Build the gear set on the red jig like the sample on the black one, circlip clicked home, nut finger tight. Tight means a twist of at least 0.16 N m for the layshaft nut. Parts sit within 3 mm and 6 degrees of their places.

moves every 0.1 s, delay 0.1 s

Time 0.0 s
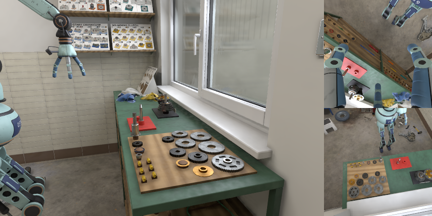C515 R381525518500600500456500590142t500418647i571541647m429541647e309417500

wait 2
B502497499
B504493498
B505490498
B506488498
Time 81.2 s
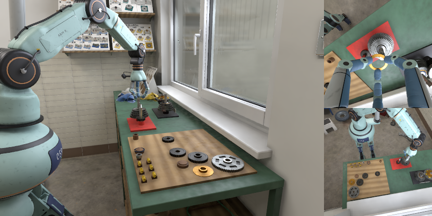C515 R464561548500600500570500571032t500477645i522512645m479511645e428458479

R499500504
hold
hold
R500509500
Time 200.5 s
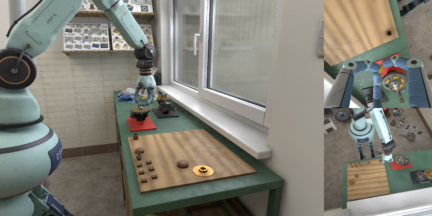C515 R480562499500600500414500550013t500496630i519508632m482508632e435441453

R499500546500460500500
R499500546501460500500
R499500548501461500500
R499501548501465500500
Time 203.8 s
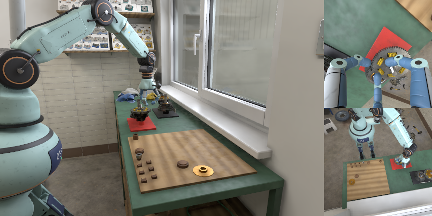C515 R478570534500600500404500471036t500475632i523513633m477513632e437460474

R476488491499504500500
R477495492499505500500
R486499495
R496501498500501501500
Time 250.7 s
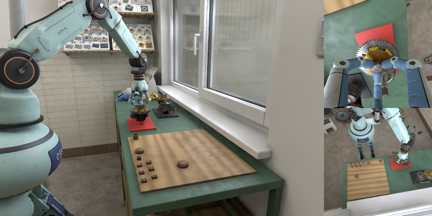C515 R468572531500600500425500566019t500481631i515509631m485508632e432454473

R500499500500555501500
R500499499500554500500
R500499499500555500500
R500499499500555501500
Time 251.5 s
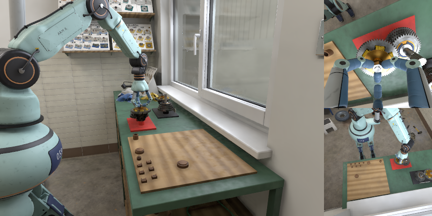C515 R469572531500600500572500569019t500482631i515509631m485508632e433455473

R499499500500556500500
R499499500500556500500
R499499500501555500500
R499499500501554500500
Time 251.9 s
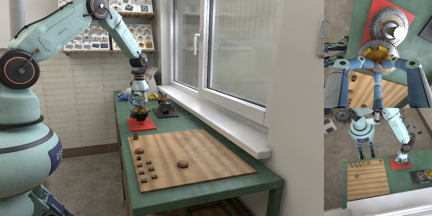C515 R469572530500600500600500493019t500482631i515509631m485508632e433455473

R499499500500554500500
R499500500500555500500
R499500501500555500500
R499499501500555500500
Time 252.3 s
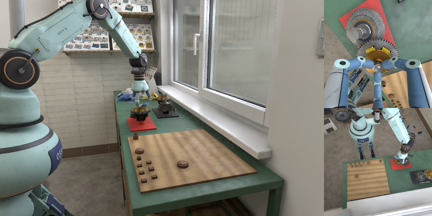C515 R469573530500600500570500428019t500482631i515509631m485508632e433455473

R499499501501554500500
R499500501501554500500
R500499501500553500500
R500499501500540500500
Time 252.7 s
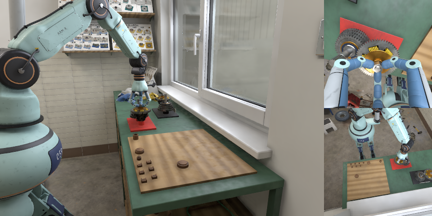C515 R468573530500600500485500401019t500482631i515509631m485508632e433455473

R500499501500524500500
R500499501500512500500
hold
hold
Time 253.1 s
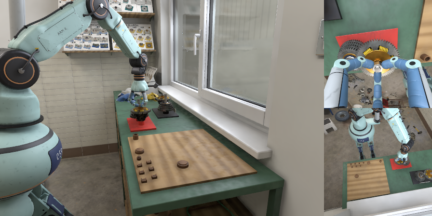C515 R468573530500600500463500407019t500482631i515509631m485508632e433455473

Rt500505497i492494494m510496494
R500498501500495500500t500502499i497498498m504499498
R500498501500475500500t500499500i501500500m499500500
R500499501500454500500t500496500i503502500m497501500
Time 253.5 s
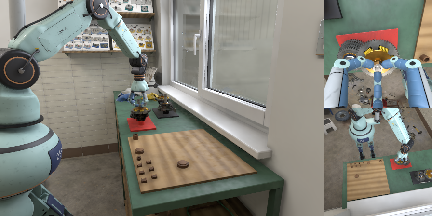C515 R468572530500600500470500405019t500482631i515509632m485508632e433455473

R500500500500444500500t500495500i503502500m496502500
R500500500500442500500t500497500
R500500500500444500500
R500500500500444500500
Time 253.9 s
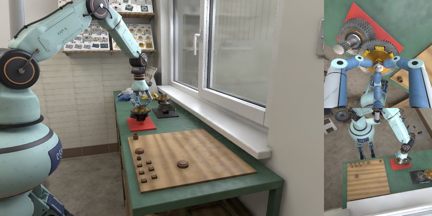C515 R468572531500600500559500419027t500477631i518511632m481510632e432455473

R500500500500442500500i501500500m499501500
R500500500501443500500t500499501i502500501
R500500500501443500500
R500500500500443500500m499501501
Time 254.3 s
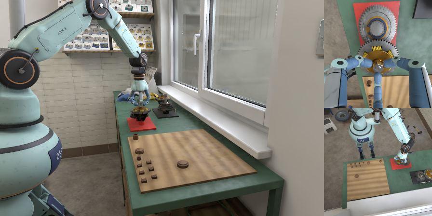C515 R468572531500600500600500493029t500477632i520511632m480511632e432454473

R500500500500443499500
R500500500500443499500
R500500499500443500500
R500500500499443500500
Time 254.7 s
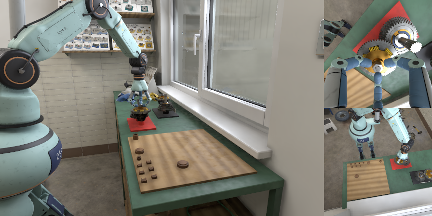C515 R468572531500600500570500571030t500476632i520511633m480511633e432454472

R500500500500443500500
R500500500500442500500
R500500500500442500500
R500500500500443500500
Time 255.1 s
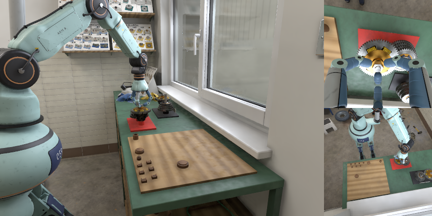C515 R468572531500600500491500600030t500476632i520511633m480511633e432455473

R500500500500443499500
R500500500500446499500
R500500500500458500500
R500500500500474500500
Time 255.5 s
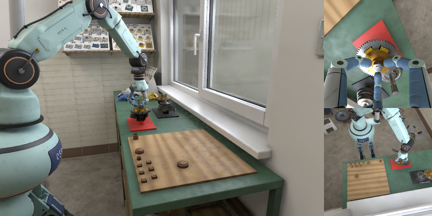C515 R468572531500600500428500570030t500476632i520511633m480511633e432454473

R500500500500488500500
hold
hold
Rt500505500i495498500m505497500
hold
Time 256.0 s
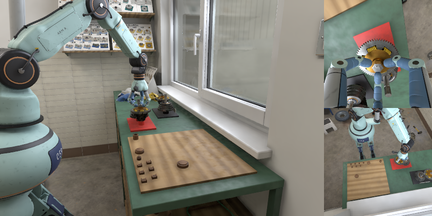C515 R468572531500600500418500557030t500477632i520511633m480511633e432454473

R500501500i495497500m505497500
Rt500504501i496497500m505497500
Rt500498501i496497500m505497500
Rt500502498i495497496m505497496
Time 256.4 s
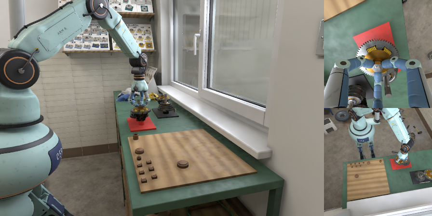C515 R468572531500600500418500557019t500481633i515508634m485508634e432455473

Rt500510492i486492488m514492488
Rt500517487i478488479m522488479
Rt500517488i477487479m523487478
hold
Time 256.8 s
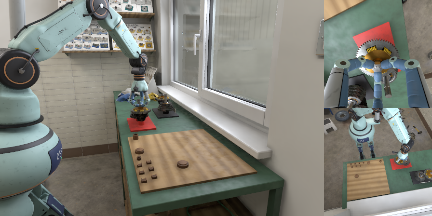C515 R468573531500600500418500557016t500483631i514508632m486508632e433455473

hold
R501499500500504500500
R500499500500522500500
R500499500500542500500
R500499499500552500500
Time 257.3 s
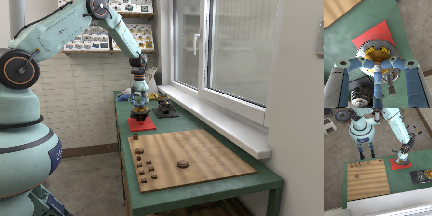C515 R468573531500600500433500574016t500483631i514508632m486508632e433455473

R500499499500553500500
R500499499500554500500
R500499499500554500500
R500499499500554500500
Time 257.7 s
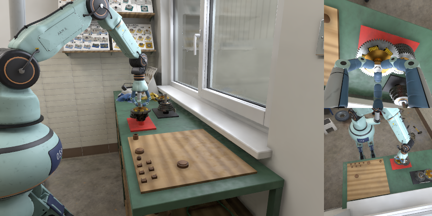C515 R468573531500600500508500600016t500483631i514508632m486508632e432455473

R499499499500553501500
R499499499500553501500
R499499499500554500500
R499499500500554500500
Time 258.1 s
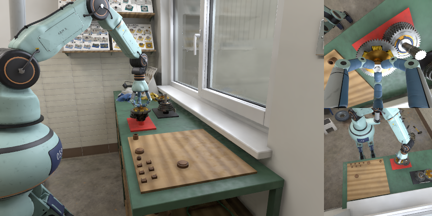C515 R469573531500600500578500563016t500483631i514508632m486508632e433455473

R499499500500553500500
R499499500500553500500
R499499500500552500500
R499499500500544500500
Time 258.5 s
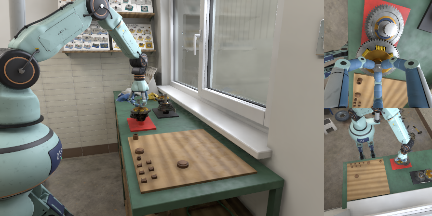C515 R469573530500600500599500488016t500483631i514508632m486508632e433455473

R499499501500537500500
R499499501500527500500
R499499501500519500500
R499499501500510500500
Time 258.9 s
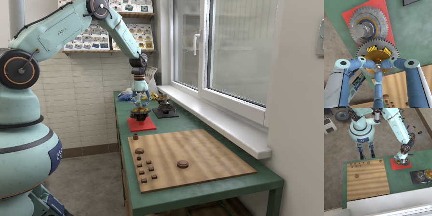C515 R469573530500600500582500442017t500483632i515507632m487509632e433455473

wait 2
Rt500513491i480491485m517487485
Rt500505497i492496496m506495496
R499498501t500499500i501500500m499500500
R499497501t500497500i503501500m497502500
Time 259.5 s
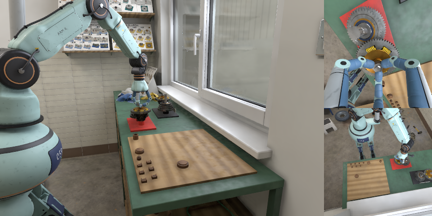C515 R468572530500600500579499438017t500482632i515507633m487509633e432455473

R499492501t500494500i504503500m496502500
R500485500t500485501i514509501m484508501
R500473500t500484506i516511507m481509507
R498462499t500487507m485507506
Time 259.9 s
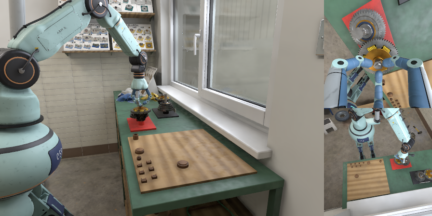C515 R468567530500600500578500438038t500472633i524512634m478514634e431451471

R489457497i506505504m493503504
R478458495
R467469492
R462481490
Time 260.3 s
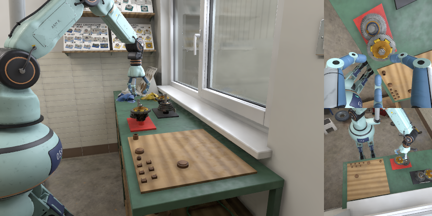C515 R462549529501600500578500438060t500462639i533519639m467519639e423440463

R468489492
R477494494
R489497497
hold
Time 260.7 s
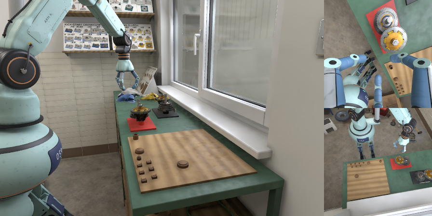C515 R450545525501600500578499438060t500462640i533519639m467519639e418435459

hold
hold
hold
hold
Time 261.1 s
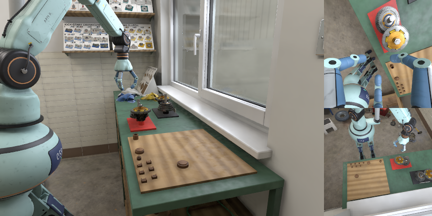C515 R449545525500600500578500438060t500462639i533519639m467519639e418434459

hold
hold
hold
hold
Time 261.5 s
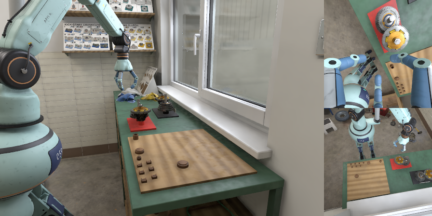C515 R449545525500600500578500438060t500462639i533519639m467519639e418434459

hold
hold
hold
hold
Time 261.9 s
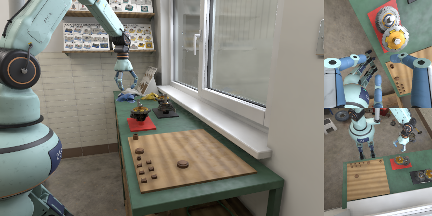C515 R449545525500600500578500438060t500462639i533519639m467519639e418434459

done
